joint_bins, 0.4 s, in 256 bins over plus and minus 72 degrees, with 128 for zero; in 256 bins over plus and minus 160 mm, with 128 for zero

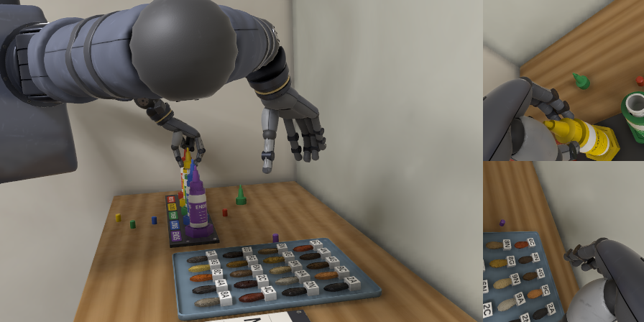R joints 91 94 -87 136 -105 60 -150, 406 -315 237, 0 0 -100, 96 30 0, 96, tips 15 -12 123, 21 106 124, 4 106 125, -13 107 122, -28 104 102. L joints 99 61 -116 102 71 -38 32, 576 286 137, -1 0 -100, -94 33 1, 23, tips 15 -28 124, 24 -66 126, 6 -66 125, -10 -41 57, -21 -40 52. Torso joints 764. Base. Camera -173 -949 395, 60 78 -18, 79 -61 -5

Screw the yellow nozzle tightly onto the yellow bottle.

128 128 128 128 128 129 128 255 128 128 128 128 128 128 128 128 128 128 128 128 128 128 128 120 126 138 109 193 123 26 23 128 128 128 128 128 128 128 128 128 127 127 128 128 127 127 127 128 128 128
